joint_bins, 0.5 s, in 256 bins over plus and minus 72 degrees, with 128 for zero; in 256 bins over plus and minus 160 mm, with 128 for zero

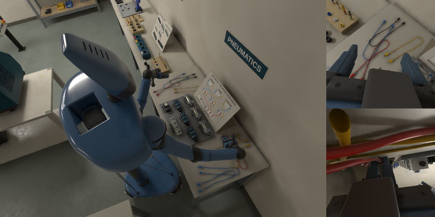R joints 30 30 52 54 -95 77, 589 -306 818, 27 78 -57, -95 32 0, 11. L joints 20 5 140 0 -95 0, 502 371 1058, 72 26 -64, 34 -94 0, 94. Torso joints 657. Base. Camera -39 -604 2134, 26 51 -82, 82 -57 -10

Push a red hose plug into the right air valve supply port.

128 127 130 127 127 129 71 128 128 128 128 128 128 255 128 128 128 128
